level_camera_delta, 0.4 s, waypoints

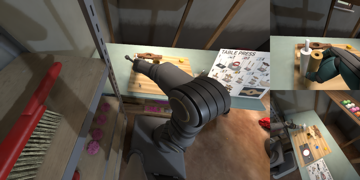R 10 473 493, -41 83 38, 68 0 73, 19, tips 13 22 105, 18 54 105, 3 54 106. Base. Camera 1393, 0 86 51, 100 0 0

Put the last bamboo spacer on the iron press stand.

R601385474499517500485t501512497i500493498m500495499 B500500500
